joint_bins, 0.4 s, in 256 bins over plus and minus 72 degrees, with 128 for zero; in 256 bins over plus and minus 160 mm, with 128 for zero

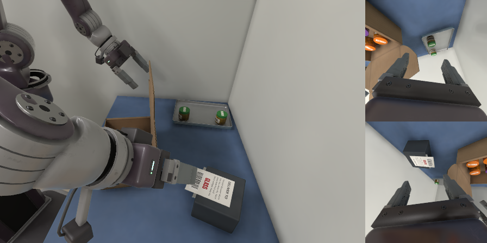R joints -8 39 -1 89 -119 -36 53, 600 8 220, 37 58 -73, -92 14 -36, 84. L joints 47 -4 25 137 -54 -28 -1, 356 378 190, 67 16 -72, 10 95 31, 84. Torso joints 645. Base. Camera 666 -186 497, -18 76 -62, 95 30 8

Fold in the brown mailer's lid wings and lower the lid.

126 138 126 116 121 125 127 228 137 148 107 114 78 123 145 228 128 128 128 128
